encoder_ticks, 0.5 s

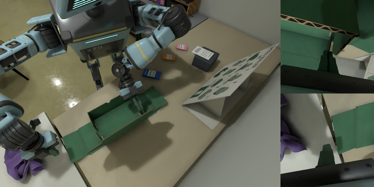R joints 143 49 -116 83 105 -74 17, 611 -344 61, 8 7 -99, -22 97 6, 0. L joints 148 11 -123 118 52 -80 128, 550 65 68, 75 15 -65, -20 98 -1, 3. Torso joints 273. Base. Camera 885 -44 714, -53 18 -83, 36 93 -3
3670,2605,733,2987,3238,1211,2241,0,3730,2178,651,3390,2636,1133,3506,3,273,0,0,2048

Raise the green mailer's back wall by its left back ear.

3669,2604,734,2984,3239,1211,2239,0,3708,2163,636,3405,2605,1111,3547,0,273,0,0,2048
